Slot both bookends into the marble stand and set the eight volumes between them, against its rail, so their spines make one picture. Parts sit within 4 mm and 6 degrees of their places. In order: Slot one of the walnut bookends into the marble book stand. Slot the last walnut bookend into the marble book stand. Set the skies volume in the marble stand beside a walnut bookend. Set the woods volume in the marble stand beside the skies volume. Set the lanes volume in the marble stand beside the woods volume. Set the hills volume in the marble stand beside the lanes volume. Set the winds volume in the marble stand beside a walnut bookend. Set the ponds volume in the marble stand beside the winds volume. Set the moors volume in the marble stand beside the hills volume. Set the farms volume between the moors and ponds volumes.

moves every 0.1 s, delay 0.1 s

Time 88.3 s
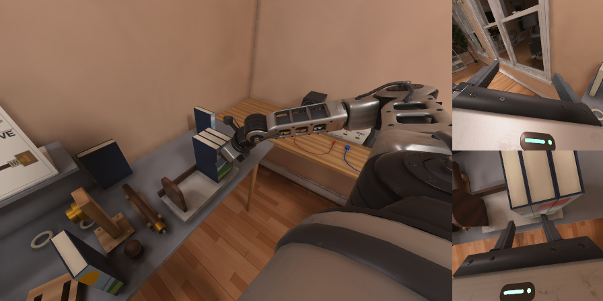C540 R498596355459585533563500578054e589534323 L359552151401507487491543590110e439604197 E460540

R501455499
R500455500
R500462500
R500473500
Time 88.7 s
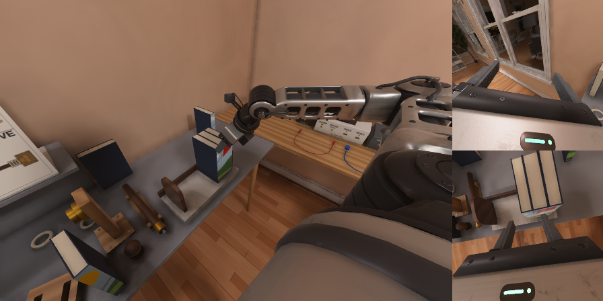C540 R498579355459585533562500578054e591532321 L359552151401507487491543590110e439604197 E460540

R500486500
hold
hold
hold
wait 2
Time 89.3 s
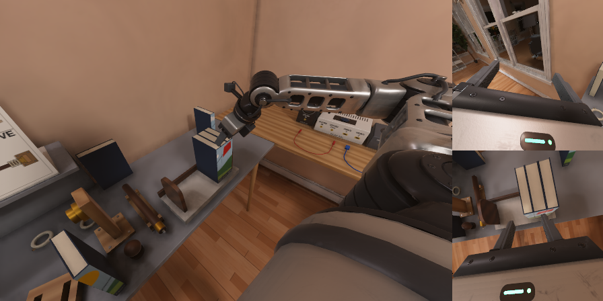C540 R498577355459585533562500578054e591532321 L359552151401507487491543590110e439604197 E460540

R500501501
hold
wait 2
B505500500
B517500500
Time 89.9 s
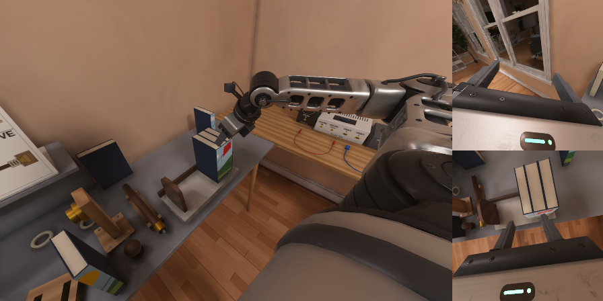C540 R498577355459585533562500578054e591532322 L359552151401507487491543590110e439604197 E460540

B532500500
R498502502 B545500501
B552500501
B551500500
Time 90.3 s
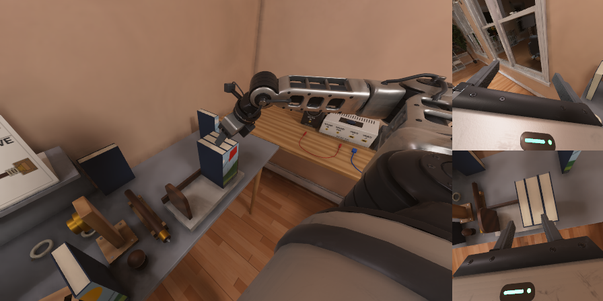C540 R498577355459585533562500578054e589532324 L359552151401507487491543590110e437604199 E460540

B542500500
B528500500
hold
hold
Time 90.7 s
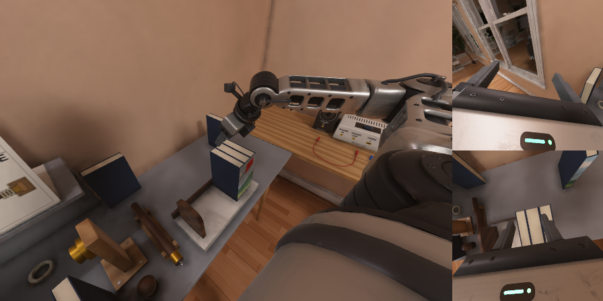C540 R498577355459585532562500578054e592532321 L359552151401507487491543590110e440604196 E460540

hold
hold
hold
hold
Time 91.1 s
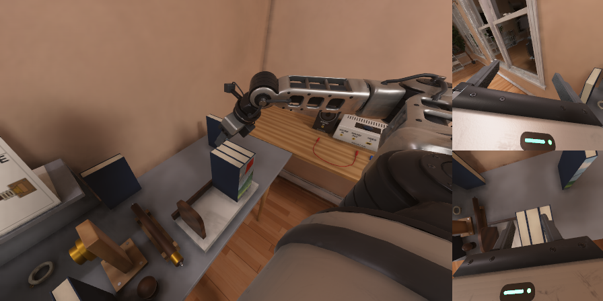C540 R498577355459585533562500578054e591532321 L359552151401507487491543590110e439604196 E460540

hold
R502503512500500500497
R504507526
R507511539500500501500
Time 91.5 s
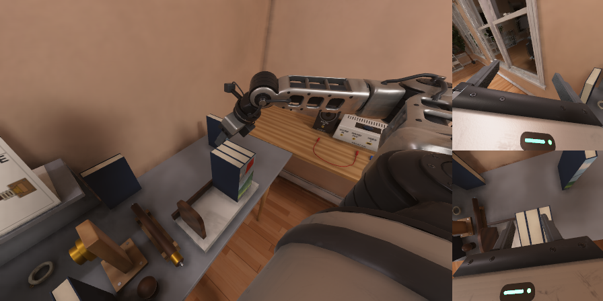C540 R499579360459585533562500578051e591532322 L359552151401507487491543590110e439604197 E460540

R508512547501500501500
R509513550
R508513551501500501500
R509513551
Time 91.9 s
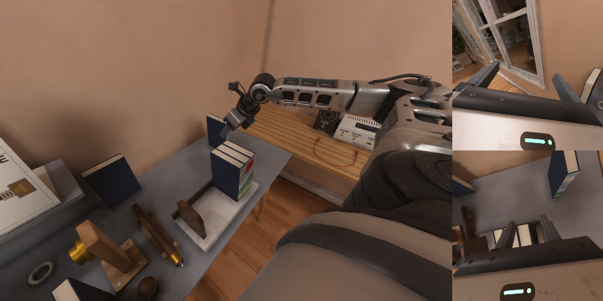C540 R502583378458585533562501578051e587533325 L359552151401507487491543590110e439604197 E460540

R509512551502501501500
R508512551
R508512549
R507511541501500501500
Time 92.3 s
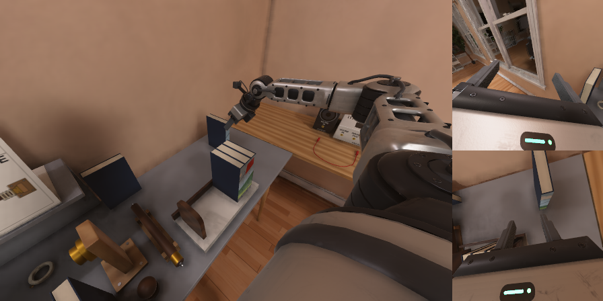C540 R506590402457584534563500578051e578535331 L359552151401507487491543590110e439604197 E460540

R505508530
R503504516
R501500506
hold
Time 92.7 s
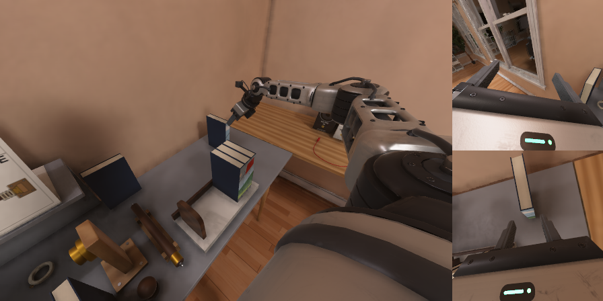C540 R507592411456583535563500578051e573537333 L359552151401507487491543590110e439604197 E460540

R500500500
hold
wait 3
R501499500
hold
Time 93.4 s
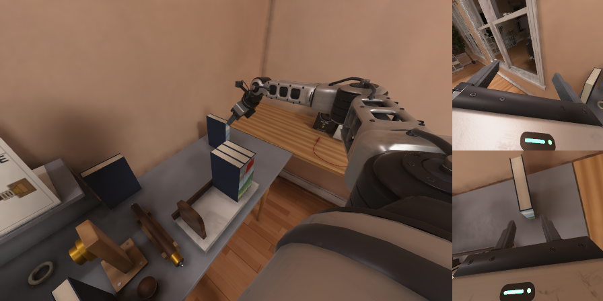C540 R507592411457583535563500578051e573537333 L359552151401507487491543590110e439604197 E460540

hold
hold
R495508503
R491517507e486503506
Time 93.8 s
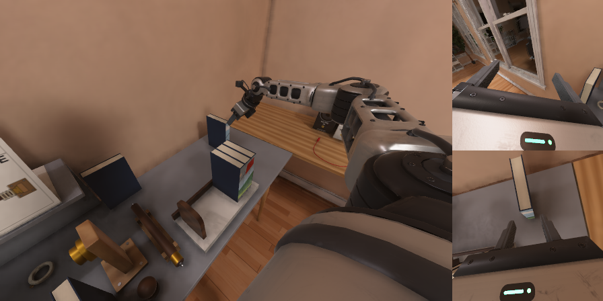C540 R507592411456583535563500578051e572537334 L359552151401507487491543590110e439604197 E460540

R487524510
R486525511
R487526510
R488524510
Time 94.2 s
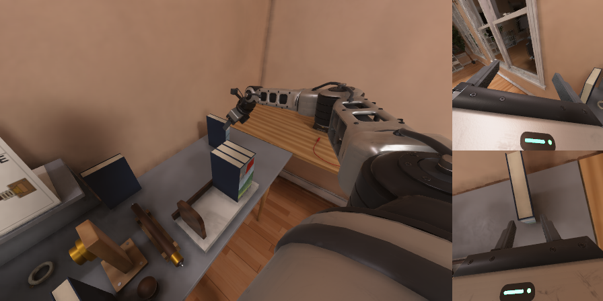C540 R501603415456583535563500578051e563541337 L359552151401507487491543590110e439604197 E460540

R489521509
R491517507
R495510504
hold
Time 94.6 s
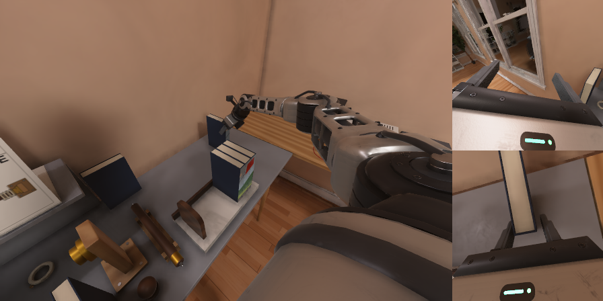C540 R498610418457583535563500578051e555546338 L359552151401507487491543590110e439604196 E460540

hold
R500499500501500500460
R500499500500500500460
R500500500500500500461
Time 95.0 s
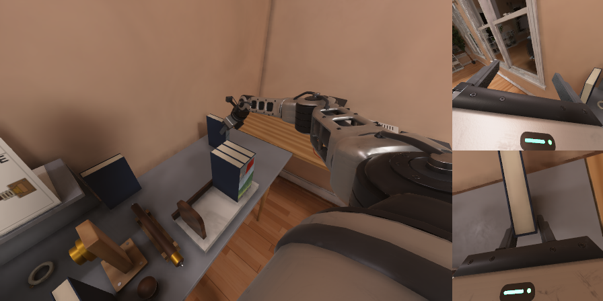C540 R497610418456583535563500578031e555546338 L359552151401507487491543590110e439604196 E460540

hold
hold
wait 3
R500488500
R500475500
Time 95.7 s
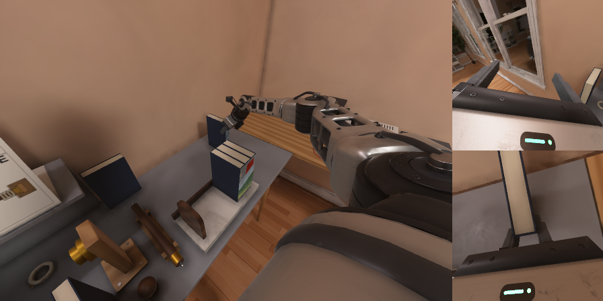C540 R497610418456583535563500578031e555545338 L359552151401507487491543590110e439604196 E460540

R499459502
R499450500
R500446500
R500448500
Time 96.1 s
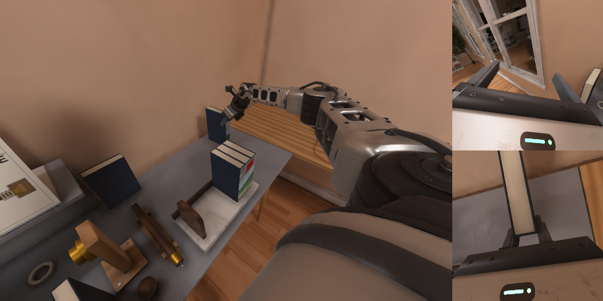C540 R497594418457584535563500578031e559537338 L359552151401507487491543590110e439604196 E460540

R499456501
R499467501
R500482500
hold
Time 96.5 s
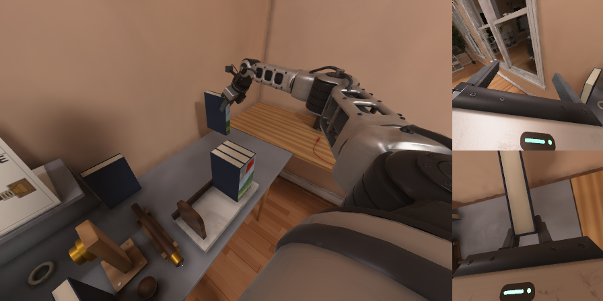C540 R497578418457583535563500578031e560532338 L359552151401507487491543590110e439604196 E460540

hold
hold
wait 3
R499497500
hold
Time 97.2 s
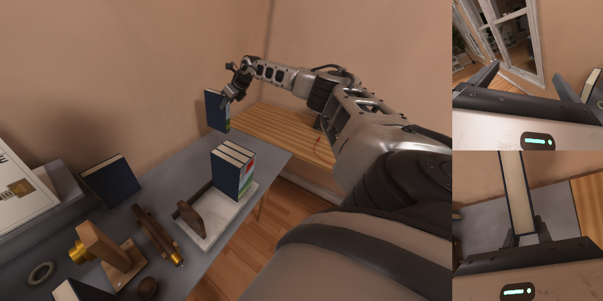C540 R497577418457583535563500578031e559532338 L359552151401507487491543590110e439604196 E460540

hold
hold
B495500496
R500498499 B483500484
B469501470
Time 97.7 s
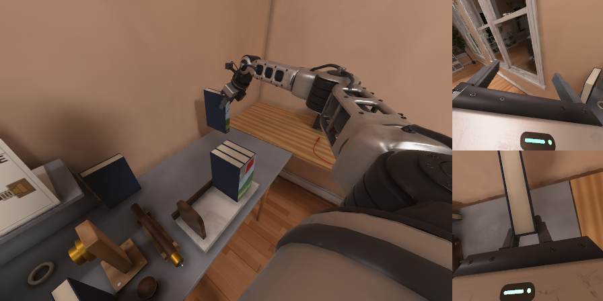C540 R497577418457584535563500578031e562532336 L359552151401507487491543590110e440604196 E460540

R505496498502500502500 L503499498 B463501463
B468501469
B483500484
R494500500
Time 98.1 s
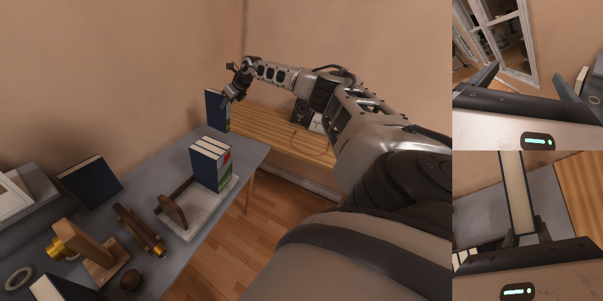C540 R498577419456582536563500578031e560533338 L359552151401506487491543590110e439604197 E460540

L497501501
hold
L501500498
hold
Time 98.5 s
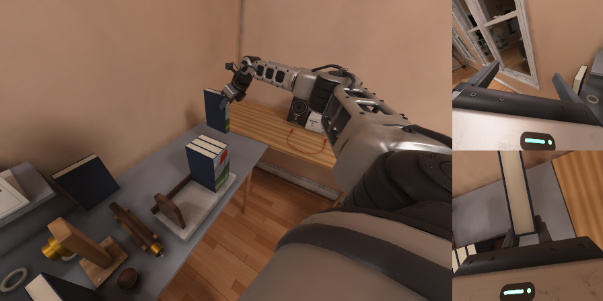C540 R497577418456583535563500578031e560532338 L359552151401507487491543590110e439604196 E460540

hold
hold
hold
R499489489
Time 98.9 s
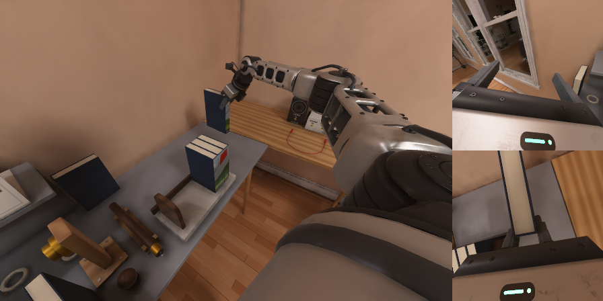C540 R497577418456583535563500578031e560532338 L359552151401507487491543590110e439604196 E460540

R498479478501499501500
R497468467
R496463461500498501500
R494460459
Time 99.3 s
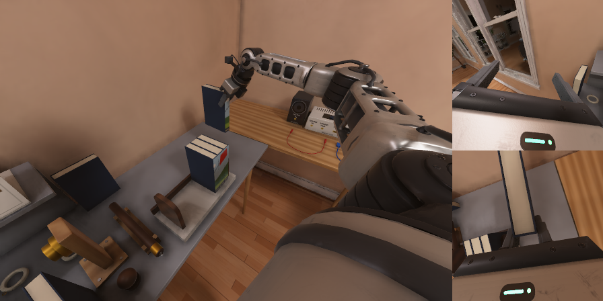C540 R496566406456583535562499579031e570529335 L359552151401507487491543590110e439604196 E460540

R494461458501498501500
R495466454501498501500
R495472451500498501500
R494480448500498502500
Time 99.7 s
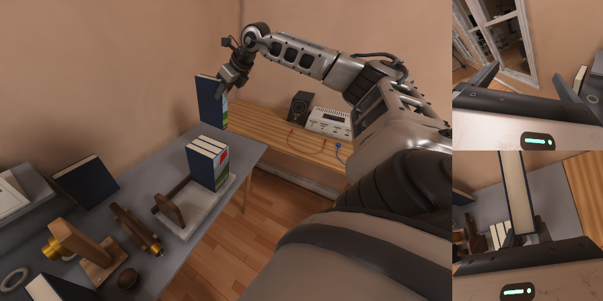C540 R494551384455583534559499580031e577526331 L359552151401507487491543590110e439604197 E460540

R493488445500498502500
R493495443500498501500
R493497443500498500500
R493498444500498501500
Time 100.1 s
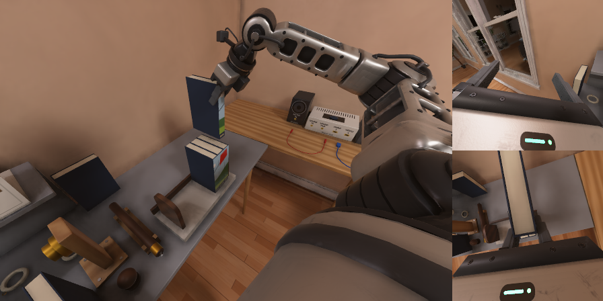C540 R491550360454583533557500582031e583527328 L359552151401507487491543590110e439604197 E460540

R493499444501498501500
R494501444501498501500
R494506446500498501500
R495522458e500500499
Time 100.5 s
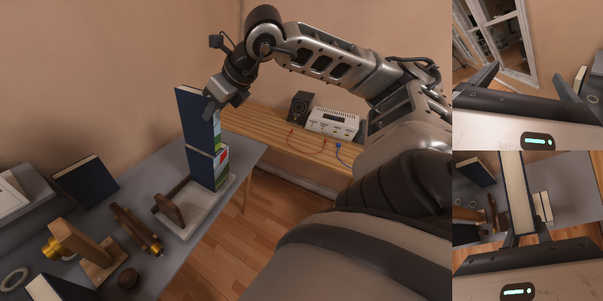C540 R489551340453582532556500583031e584526327 L359552151401507487491543590110e439604197 E460540

R497539472e502505498
R499550487500499500500e504510497
R501553496e504511496
R502553501
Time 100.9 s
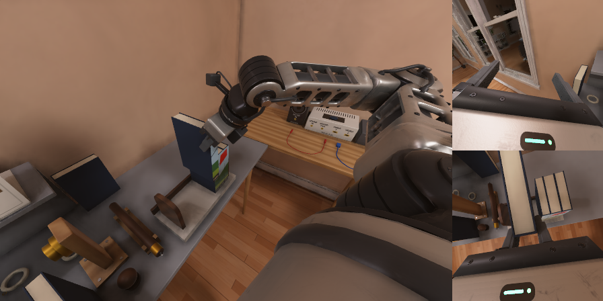C540 R488574333453582532555499584031e585530326 L359553151401507487491543590110e439604197 E460540

R502551503500500501500
R503546504
R504540506
R505533507
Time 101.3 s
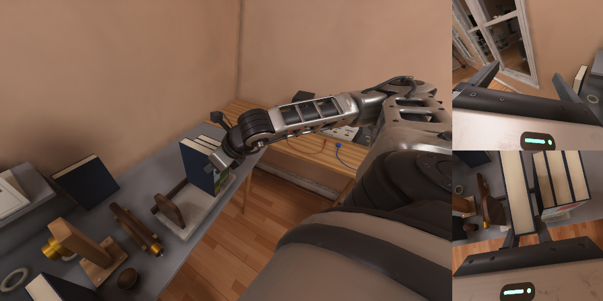C540 R489591334452582531555500584031e586534326 L359552151401507487491543590110e439604197 E460540

R504527506
R503515504
hold
hold
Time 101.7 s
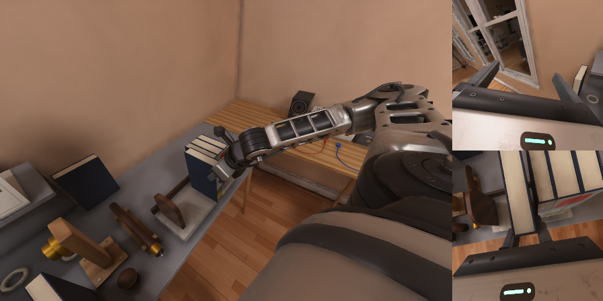C540 R490599336453582531555500584031e586536326 L359552151401507487491543590110e439604196 E460540

hold
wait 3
R499498500
R499498501
hold
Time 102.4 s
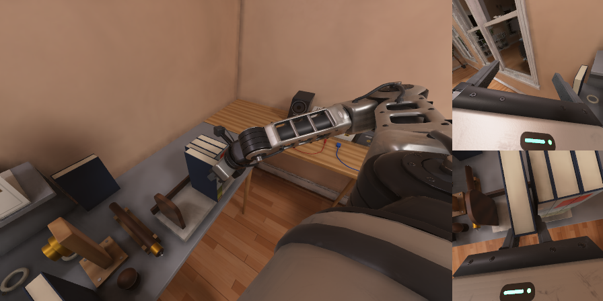C540 R490599336453582531555500584031e586536326 L359552151401507487491543590110e439604197 E460540

hold
hold
R499504503
R499509507500500501500
R500510507
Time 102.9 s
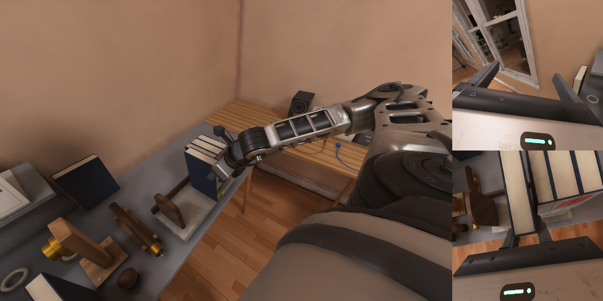C540 R490600337453582531555500584031e585536326 L359553151401507487491543590110e439604197 E460540

R501507504
R500504501
R500502500500500500500
hold
